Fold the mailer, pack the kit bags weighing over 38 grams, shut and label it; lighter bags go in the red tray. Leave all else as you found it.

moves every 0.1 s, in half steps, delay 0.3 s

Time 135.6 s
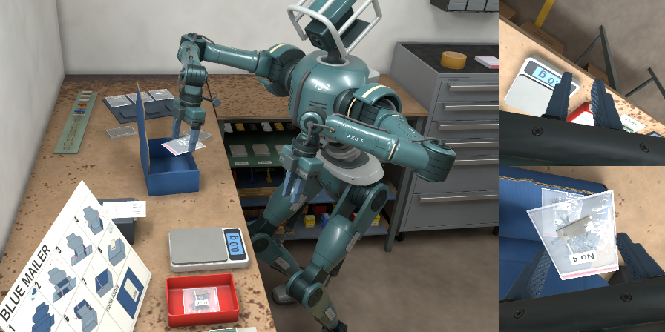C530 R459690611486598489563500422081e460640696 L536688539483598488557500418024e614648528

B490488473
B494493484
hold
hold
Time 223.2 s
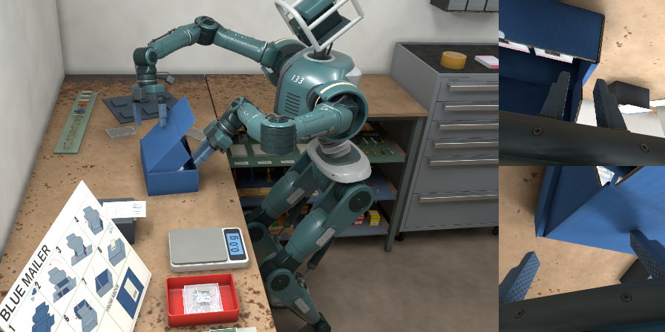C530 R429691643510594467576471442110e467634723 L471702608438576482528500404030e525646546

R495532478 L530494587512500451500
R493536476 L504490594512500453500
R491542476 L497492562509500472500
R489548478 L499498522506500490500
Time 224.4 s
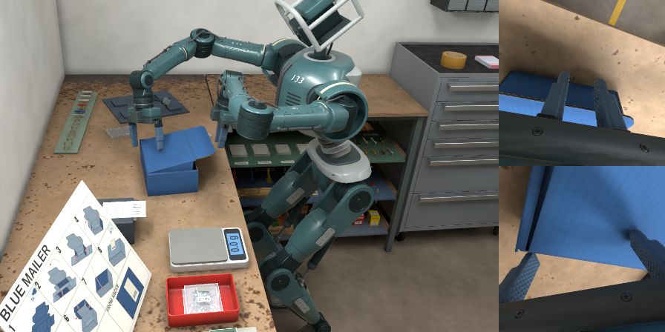C530 R427708636510595471577474441110e464642712 L484701633484599495527500404030e510644562

hold
hold
hold
hold
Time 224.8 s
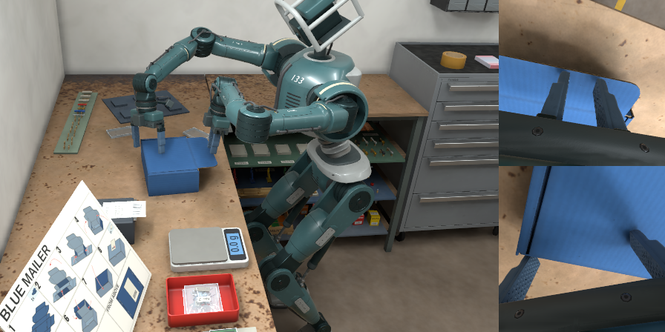C530 R428710636506597478577482439110e465640710 L480705632484599495527500404030e510647562

hold
L498500498
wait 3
R502506504504500502500 L504522496500502500500
R504506504504502502500 L506546494
L502562494e500528496
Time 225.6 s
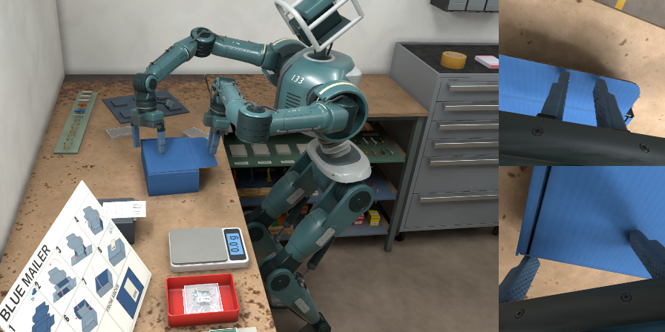C530 R428710636506597478577481439110e465640710 L480705632483598495527500404030e510647562

R502506502 L494564496e498526500
R500506500500500500500 L494564496500502498500
R500506500496498498500 L494558496
R502500498486498497500e497502524 L492532496
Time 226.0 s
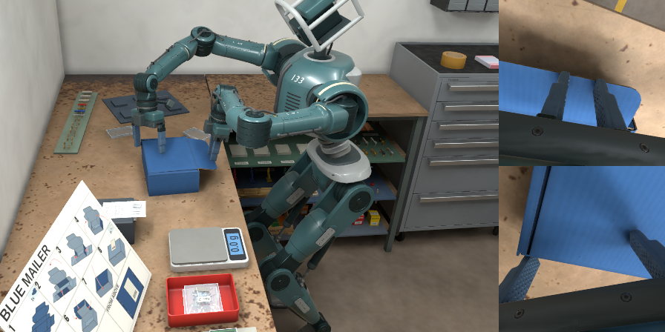C530 R429709637506598479576482437110e465640710 L480712631482598495526500403030e510651561

R502492498474500493500 L490510498
R502484496466500492500 L488486499
R506484494461500490500 L484476499
R508484490459500488500 L476460495
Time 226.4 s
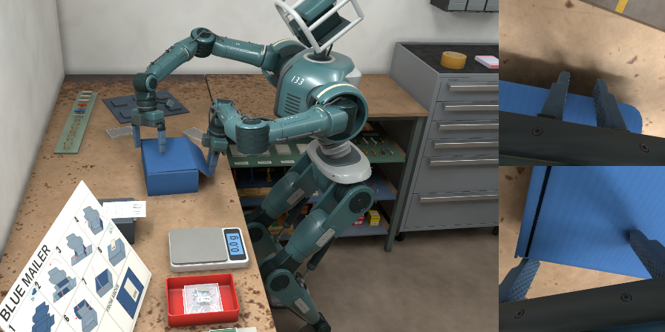C530 R429710637508596474576477439110e465641712 L479723630484599495525499403030e510656562

R510484490457500486500 L470448495
R510486490459500484500e502544540 L466446494
R508488490465500486500e503540530 L464448494
R506492492476500491500e503530518 L464460492
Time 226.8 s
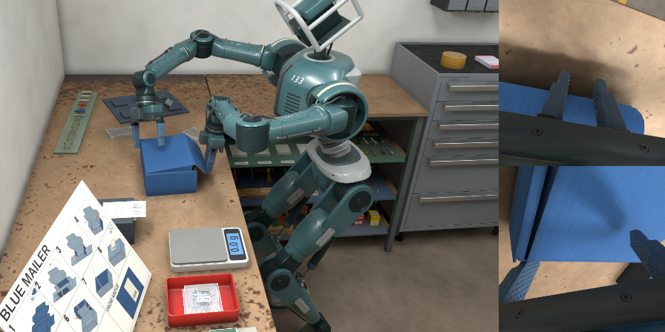C530 R429706636512585449574458448110e464647724 L476719629484599495525499403030e510654562

Re500516508 L464474492
R506500498500500498500 L466486494
R504502500508500500500 L470492493
L480494497
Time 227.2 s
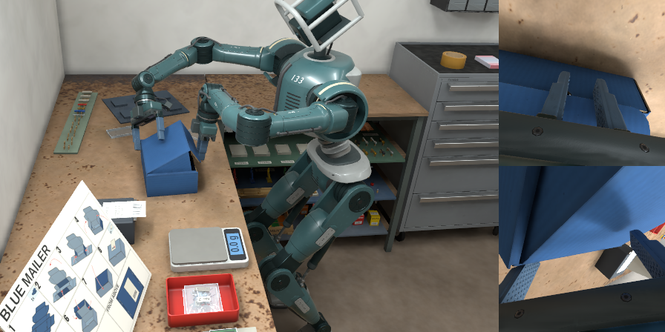C530 R429704635518571432571443459110e465655731 L471709628484599495525500403030e510649562

L488494499
hold
hold
R502512504514498503500
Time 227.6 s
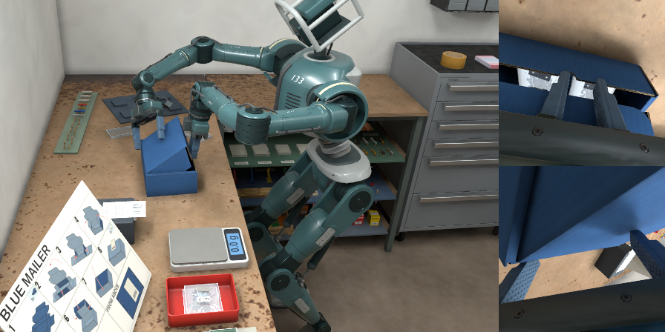C530 R429703634517571432570442458110e465654731 L465707626484599495525499403030e510649563

R502516506524498507500 L494496500
R504520506532496509500 L496496500
R502522508535496510500e498462462 L500496502
R500522508535498510500e500458458 L506494504
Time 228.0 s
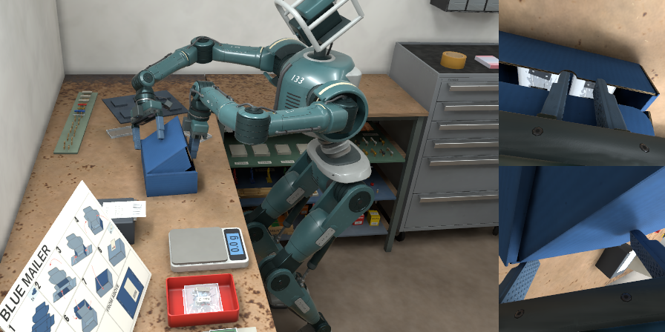C530 R429703634518571432570442458110e464653730 L464707626484599495525499403030e509649563

R498516508533500511500e500466458 L514496503
R498514506533500511500e502472458 L528496507
R498514506530500509500e502478456 L545492512
R496514504528500509500e504482456 L559486515
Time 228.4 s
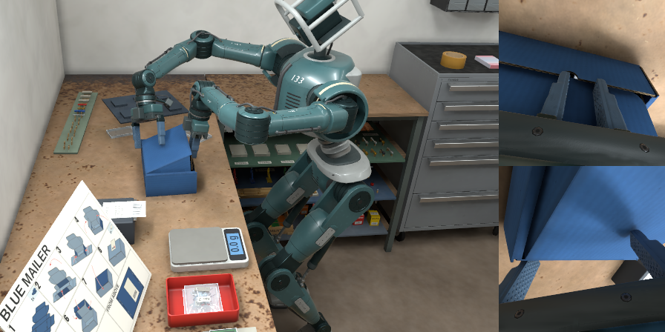C530 R429706636513586451574458447110e464646723 L465707626484599495525500403030e510648563

R496514504526500509500e504484456 L563484517
R498512502522500507500 L557482515
R498510502518502505500 L547484512
L526490507
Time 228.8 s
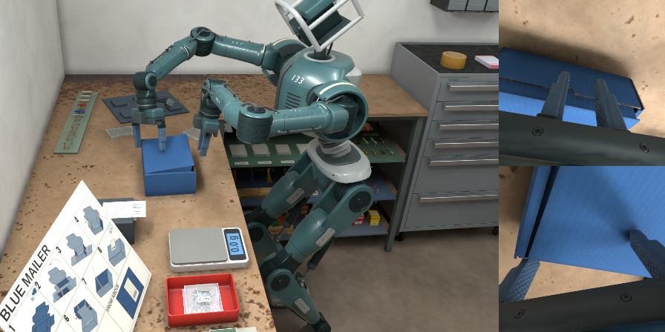C530 R429708636509594469576473440110e464641714 L472706628483598495525500403030e511647561

R498506500504500504500
L500500500
hold
R498502502 L498500492498504500494
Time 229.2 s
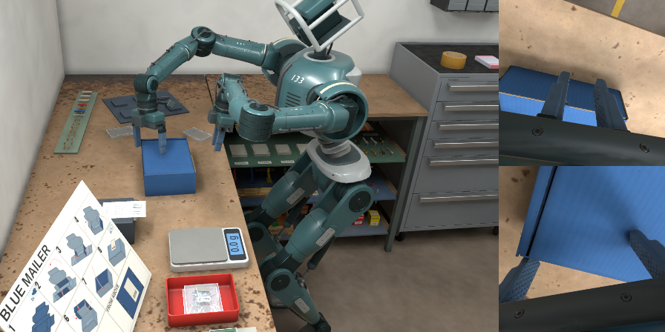C530 R429710637506598483576485437110e465639708 L484702631483598495525500403030e511645561

R498472502502498502500 L488498455486522505500
R500442504500492504500 L478494411474544511500
R506438506494474508500 L475490389469554513500e555480443
R513458513490458510500 L475492387467556514500e563482441
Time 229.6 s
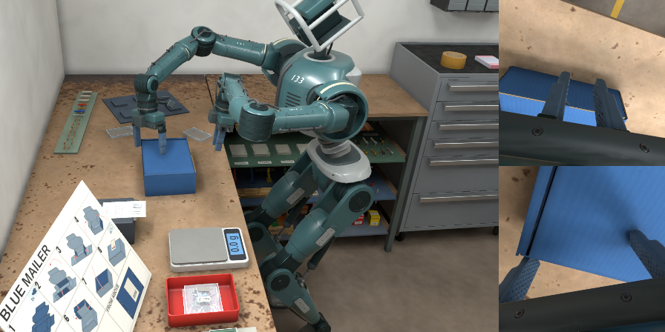C530 R429710637505598483577485437110e465639708 L484702631483598495524499403025e512645561

R515474519488448511500 L469492391464556512500
R519480519488442511500e502494546 L467494391464558512500
R521482519488440511500e502498544 L463496394467558514500
R519480519489442513500e502502544 L459498396467556514500
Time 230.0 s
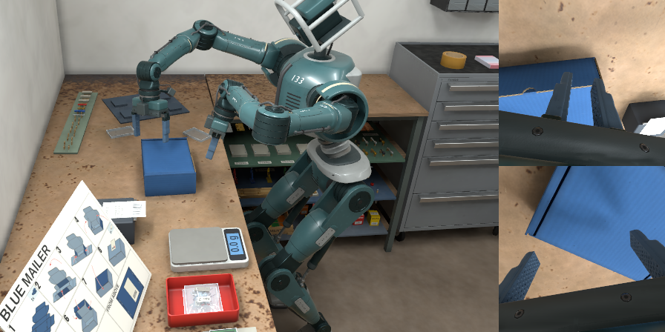C530 R431699639503598481587488453110e466634713 L478700609470594483490479403024e523642549

R519480519487442513500e502506544 L455502400467556514500
R519482517488446511500e504506540 L451508400467556514500
R513490511492466506500e503502524 L451510402467556514500
R504498504498488502500e500502506 L451510402465558514500
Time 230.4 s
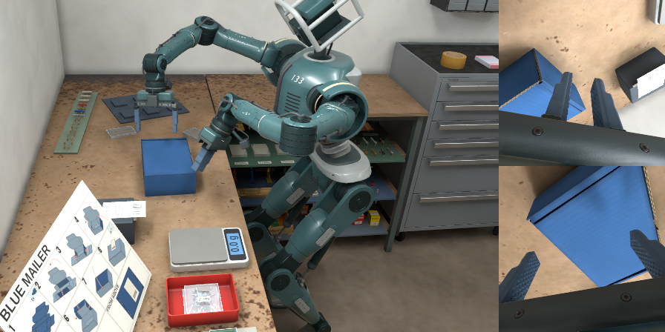C530 R435695643504596474600494495110e467634723 L470699586453585476456454423024e539643538

L452510404467558514500
L456510410469552513500
R500500500500500500500 L473506443480532509500
L489502482492512504500
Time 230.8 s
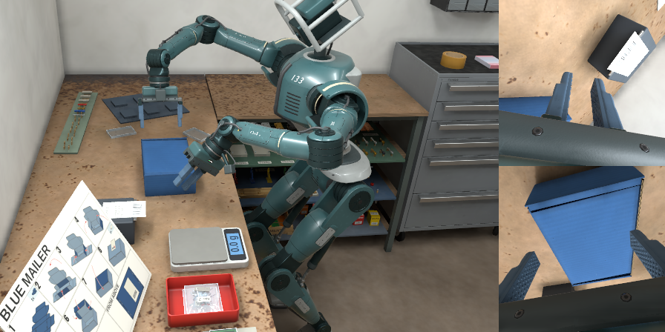C530 R438693645506595469598500521110e467634729 L461701567437575479438436455024e554647531

hold
L500500502
R498500500500500500460 L496504500
R500500500500500500460 L474520495502500498500
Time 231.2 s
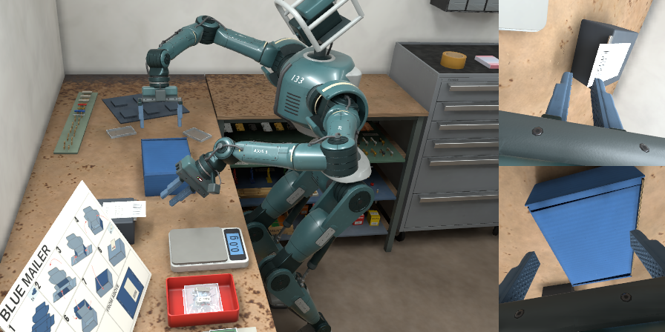C530 R438693645506595470598500521110e467634729 L454703552427567487434425488024e561649529

R500500500500500500460 L452534492
R498500500500500500460 L448528492
R500500500500500500460 L454514492e453494514
R502500500500500500460 L456504492e457494514
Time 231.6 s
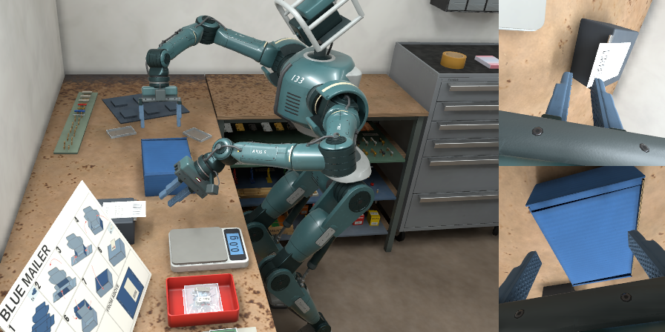C530 R438692645506595470598500521101e467635729 L452704552427567487434426488024e559650530

R500500500500500500460 L460502492e466496512
R500500500500500500460 L476504495
R500502500500500500460
R500500500500500500460
